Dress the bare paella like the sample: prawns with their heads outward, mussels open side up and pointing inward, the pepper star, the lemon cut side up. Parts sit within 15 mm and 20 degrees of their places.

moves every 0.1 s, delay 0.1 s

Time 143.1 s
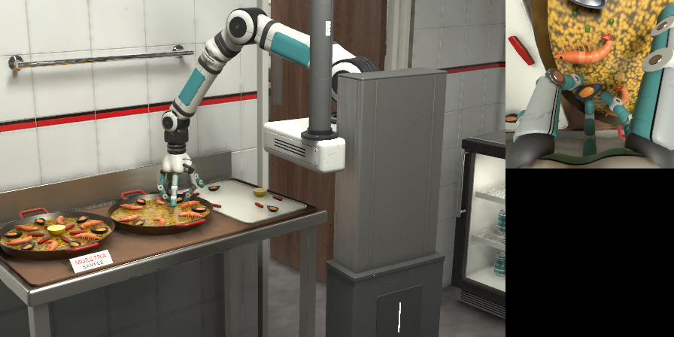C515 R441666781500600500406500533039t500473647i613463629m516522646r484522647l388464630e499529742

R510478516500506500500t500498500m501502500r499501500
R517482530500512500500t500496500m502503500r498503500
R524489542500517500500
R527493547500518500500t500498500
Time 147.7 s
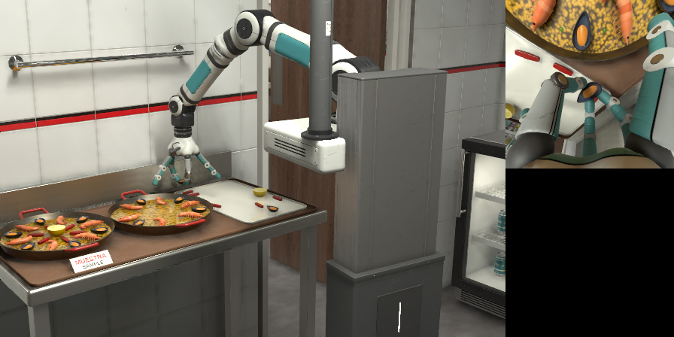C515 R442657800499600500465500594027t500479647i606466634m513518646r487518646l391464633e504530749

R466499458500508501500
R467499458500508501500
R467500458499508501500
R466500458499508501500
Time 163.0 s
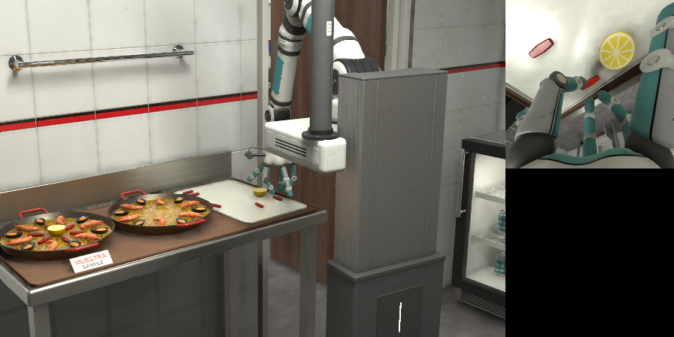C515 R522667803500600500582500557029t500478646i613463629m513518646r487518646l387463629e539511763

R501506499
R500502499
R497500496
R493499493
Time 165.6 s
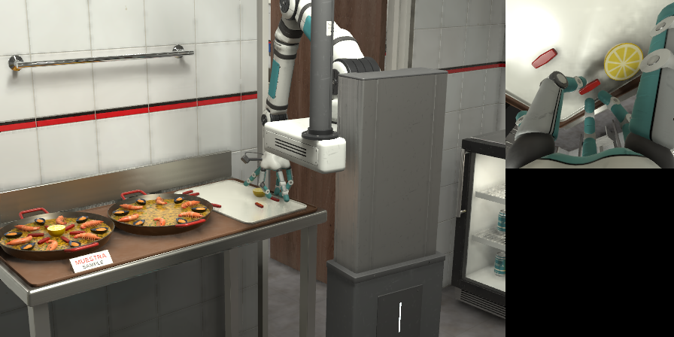C515 R519670801500600500582500557029t500478646i613463629m513518646r487518646l387463629e536514764

R501503500t500505500m498497500r503496500
Rt500504500m498497500r502496500
Rt500504500m498497500r502496500
Rt500504500m497497500r503496500
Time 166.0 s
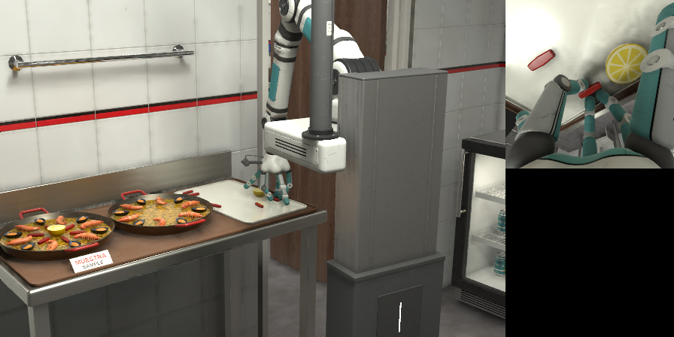C515 R519672800500600500582500557019t500484646i613463629m511515646r490514646l387463629e536515765

Rt500504500m497497500
Rt500499500m497496500r500501500
R501500499t500502499i499501501m499499499r501499499l501500501
R501499499i498501502m500499499l502501502
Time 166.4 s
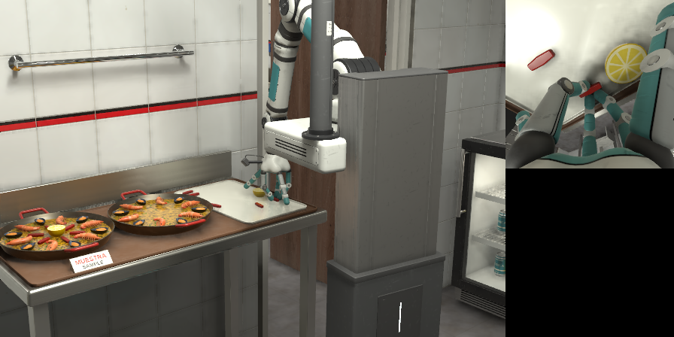C515 R519672801500600500582500557014t500486647i613463629m508512647r491512647l387463629e536515765

R501497499t500504499i497501502r502498499l503501503
R501494499t500503499i497501503r501498499l503501503
R501489499i497501503m500498499
R499483499i496501503
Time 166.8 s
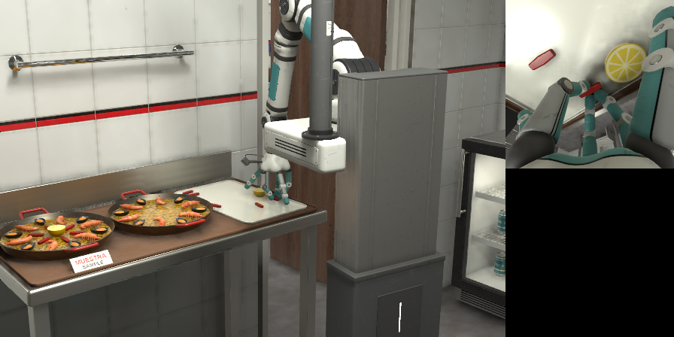C515 R519671801500600500582500557013t500487647i610464632m509513647r492512646l389464631e536514764

R492476496i499500501
R483472493500500501500
R469477488i499501501l501500501
R456486483500499501500i500500499
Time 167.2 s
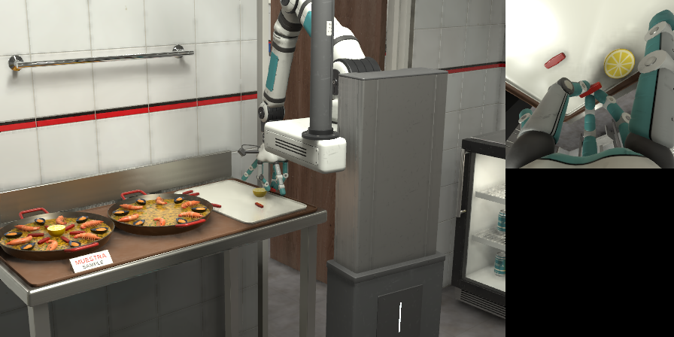C515 R515661799500600500582500557013t500487647i608464633m509513646r492512646l390464632e536507759

R450493481
R450496481500499502500i499500500
R450498481
R451498481500499502500
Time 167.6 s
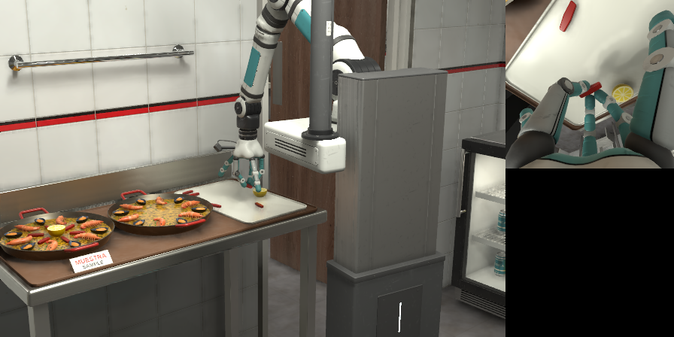C515 R494657791498600501582501558013t500487647i607465633m509513646r492512646l391464633e526506751

R451498480501499502500
R450499481
R450499481500499502500
R451499481
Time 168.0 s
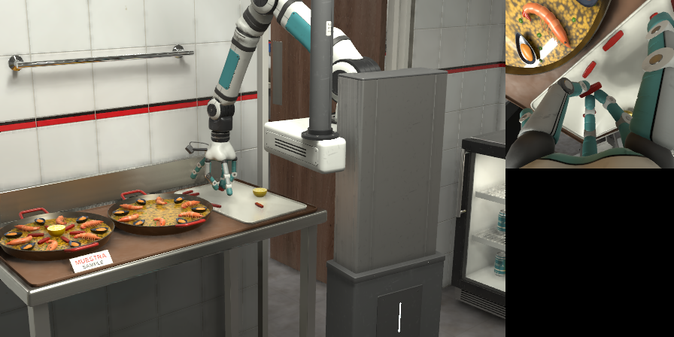C515 R471657783497600502581501559013t500487647i606465634m509513646r492512646l391464633e515509744

R451500481500500502500
R450500481500499503500i499500501r500497499
R450500481
R451501481501499502500
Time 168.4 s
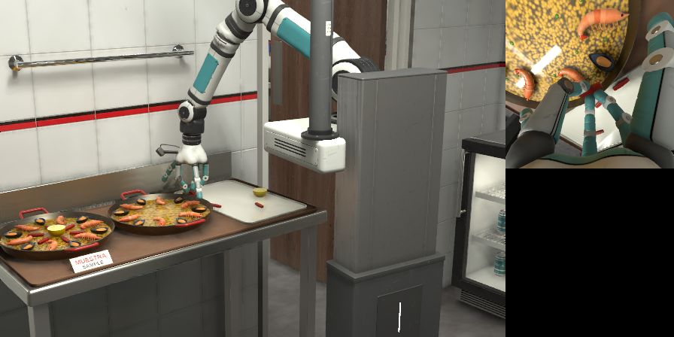C515 R448658775494600502580503560013t500487647i606465635m509513646r492512646l391464633e505515738

R454503482
R459503484500500502500
R469503488
R479502491
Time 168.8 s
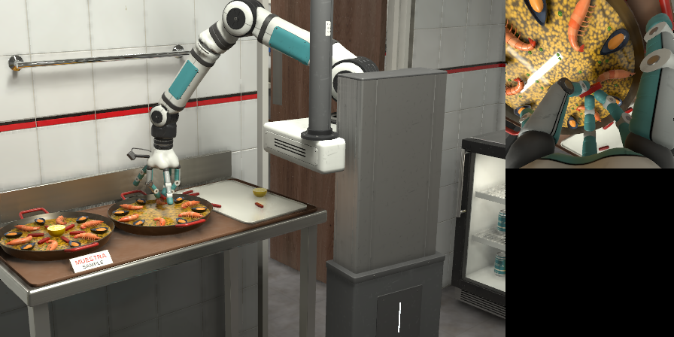C515 R427659767493600502580504560013t500487647i605465635m509512646r491512646l391464633e496524733

R490500495500499501500
R498499498
hold
hold
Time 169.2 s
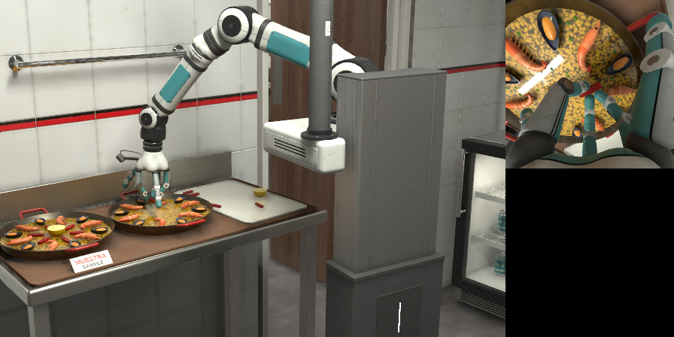C515 R421660765492600502579505561013t500487647i605465635m509512646r491512646l391464633e494527731

hold
R502507500499498503500
R502514501497495505500
R503515501t500503498r500498500
R502510500499499501500
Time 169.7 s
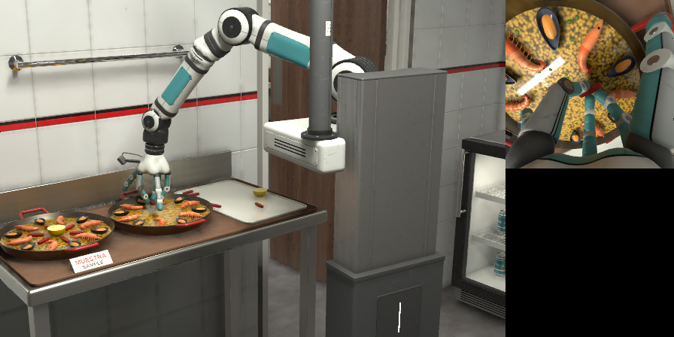C515 R421663765488599500576509564013t500487647i605465635m509512646r491512646l391464633e494529733

R501506499
Rt500502499m500499500r500499499
R502500500t500501500
Rt500499500m500501500r500501500
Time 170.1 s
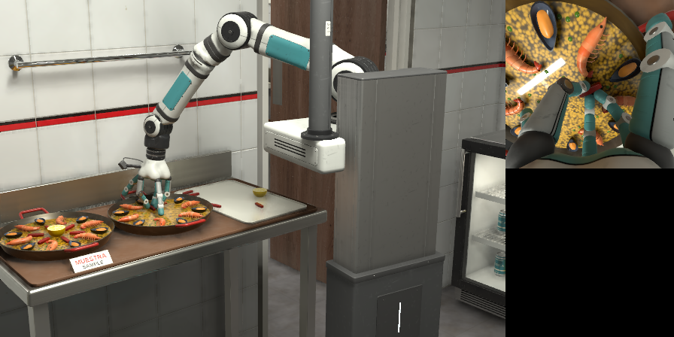C515 R421667765488599499576510564013t500487647i605465635m509513647r491512647l391464633e493531734

Rr499501500
Rt500499500m501501500
Rt500499500m501501500r499501500
Rt500497500m502503500r498503500
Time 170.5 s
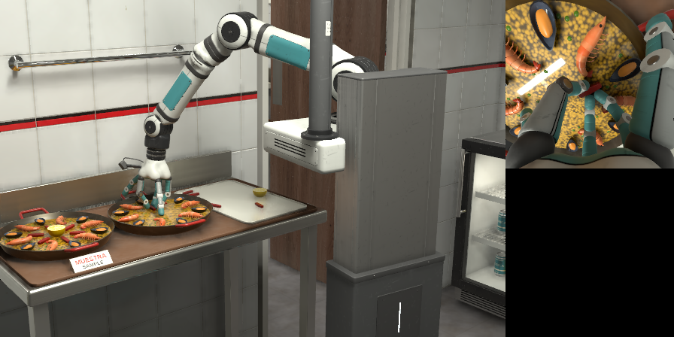C515 R421667765488599499576510564015t500485647i605465635m509514647r491513647l391464633e493531734

Rt500496500m502503500r497504500
Rm502502500
Rm501500500
R501498499
